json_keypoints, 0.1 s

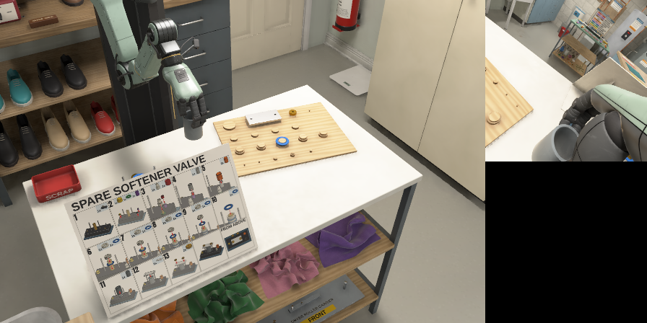R 398 393 176, 1 -1 -100, 76 65 0, 49, tips 19 21 148, 31 90 150, 8 90 149, -13 52 67. Base. Camera 1536 791 1042, -73 -16 -66, -20 98 -1
{"arm": {"points": [397.2, 394.2, 296.0, 371.7, 370.7, 176.0, 424.2, 416.1, 176.0], "thumb": [19.3, 21.2, 148.4], "index": [31.1, 89.6, 149.8], "middle": [7.8, 89.9, 149.5], "ring": [-13.3, 51.6, 67.2]}, "base": [0.0, 0.0, 0.000]}

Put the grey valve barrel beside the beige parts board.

{"arm": {"points": [351.0, 411.0, 276.9, 330.4, 392.8, 156.9, 371.5, 429.0, 156.9], "thumb": [20.8, 43.8, 143.7], "index": [29.7, 77.2, 147.8], "middle": [7.3, 78.4, 146.5]}}
